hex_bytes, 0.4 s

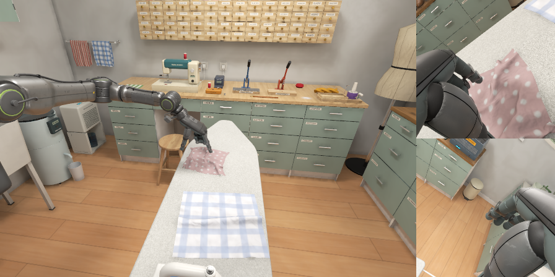R 52 -99 208, 0 100 0, 99 0 -14, 114, tips 18 -13 147, 25 124 148, 5 125 149, -15 125 145, -33 123 122. L -50 521 844, -1 100 -1, -99 -1 13, 82, tips 18 12 147, 18 -124 148, 7 -52 88, -12 -48 79, -26 -46 71. Camera 1469, 0 48 88, 100 -1 0

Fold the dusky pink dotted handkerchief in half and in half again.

8017FD8028008008000008008008008008008008008008008008008008008008006D268E8517FA80189A69580076780A80187D80D800800800800800800800800800
